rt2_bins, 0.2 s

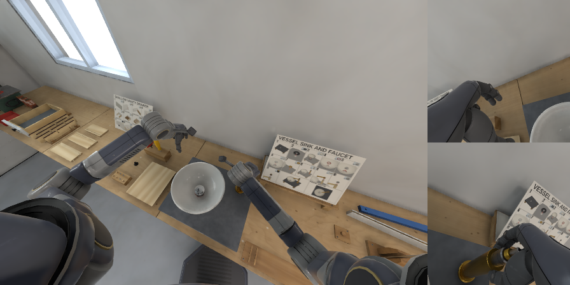R 466 -103 1020, 0 0 -100, 83 -56 0, 30, tips 13 23 124, 22 69 126, 6 67 125, -10 43 56, -22 42 51. L 519 210 1175, 0 0 -100, -100 0 0, 69, tips 15 -5 125, 24 -88 126, 6 -88 125, -10 -40 66, -21 -39 60. Base. Camera 109 9 1679, 65 8 -76, 13 -99 0

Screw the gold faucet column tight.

0 128 128 129 129 127 49 216 128 128 128 128 128 128 128 128 128 128 128 128 128 128 128 128 128 128 128 128 128 71 128 128 128 128 128 128 128 128 128 128 128 128 128 128 128 128 128 128
